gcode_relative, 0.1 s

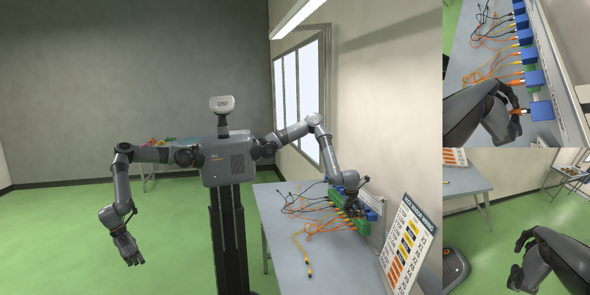R 424 -450 193, -38 17 -91, 89 34 -31, 12, tips 18 26 107, 26 66 109, 6 44 75, -13 40 67. L 368 584 170, 50 30 -81, 81 16 56, 0, tips 15 -34 107, 25 -56 109, 6 -45 64, -14 -43 57. Base. Camera 1475 -226 849, -97 14 -22, 16 98 -9

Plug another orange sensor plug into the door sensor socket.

T1 G91 G1 X0.0 Y0.0 Z0.0 A0.0 B0.0 C0.0 S12.5
T2 G91 G1 X1.7 Y0.9 Z1.2 A1.5 B-0.1 C0.0 S0.0
T2 M100 (thumb) 0.5 -2.2 -1.5
T2 M100 (index) -0.5 2.5 -2.0
